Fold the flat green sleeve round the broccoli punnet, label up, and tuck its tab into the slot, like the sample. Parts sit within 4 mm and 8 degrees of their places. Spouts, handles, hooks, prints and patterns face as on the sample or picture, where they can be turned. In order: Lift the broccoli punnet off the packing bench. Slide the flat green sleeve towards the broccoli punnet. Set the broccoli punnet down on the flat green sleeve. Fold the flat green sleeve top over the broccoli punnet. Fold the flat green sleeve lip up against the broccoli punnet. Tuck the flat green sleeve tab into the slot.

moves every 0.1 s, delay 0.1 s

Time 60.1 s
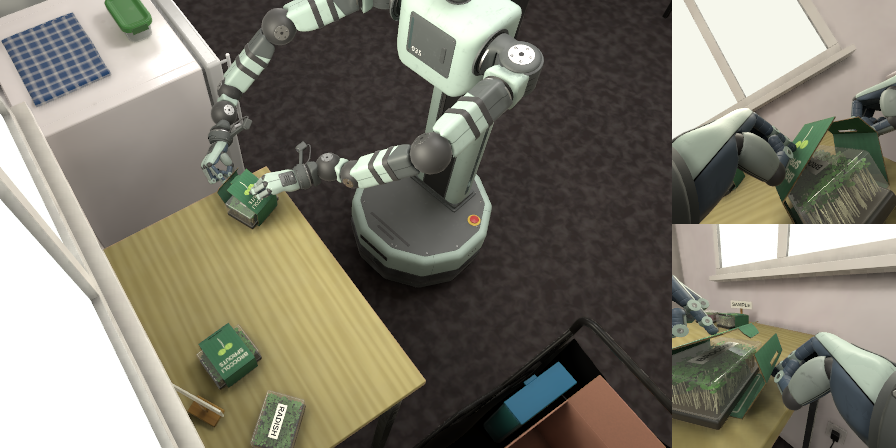C559 R421813467539559429430469436000t518537568i515539604m505537563r491534555e459753552 L444804452422563493552569550000t518463567i514460605m505463562r492466555e548753444

R508493496502501494500i500502501
R507494496
R506495497
R505496499500500500500
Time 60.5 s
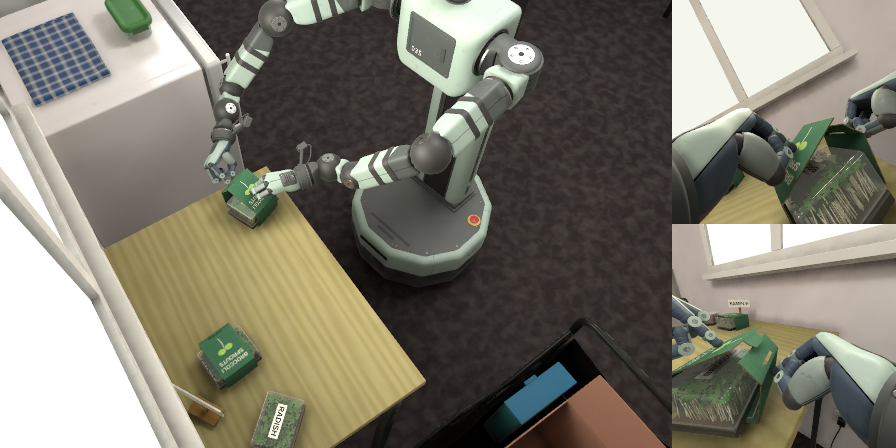C559 R423811466542557430427476436000t518537568i515541605m505537563r491534555e458749552 L444803452422562493551570550000t518463567i514460605m505463562r492466555e548753444

hold
R502499500
Ri499500500 Li500499500
hold
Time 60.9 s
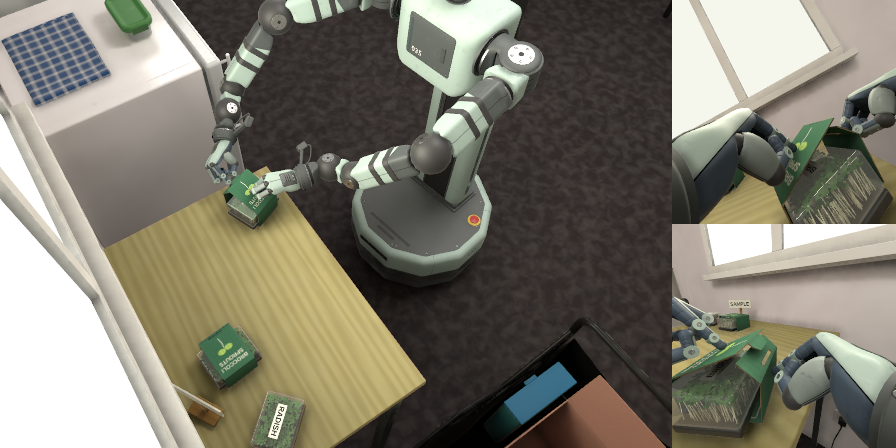C559 R424810465542557430427476436000t518537568i515541605m505537563r491534555e458749552 L444803452422562493551570550000t518463567i515460604m505463562r492466555e548753444

hold
R502500501
R501502501i500499500 Li500499500
R501503501
